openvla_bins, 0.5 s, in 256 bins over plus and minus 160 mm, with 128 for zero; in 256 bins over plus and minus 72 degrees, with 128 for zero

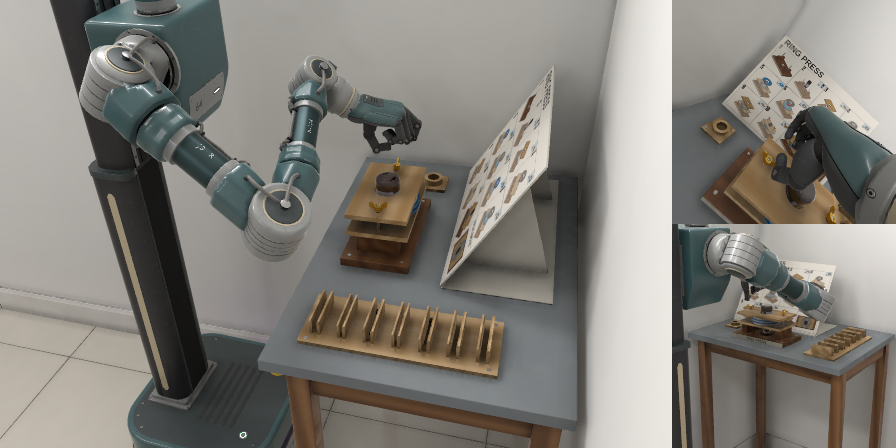R 124 -148 1287, 35 77 54, 94 -27 -23, 13, tips 17 27 107, 17 67 108, 6 43 74, -10 40 66, -22 39 59. Base. Camera 1540, -5 -83 -56

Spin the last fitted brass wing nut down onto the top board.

129 127 128 127 129 128 31 136 132 130 128 133 130 128 128 132 128 128 129 128 128 128 128 128 128
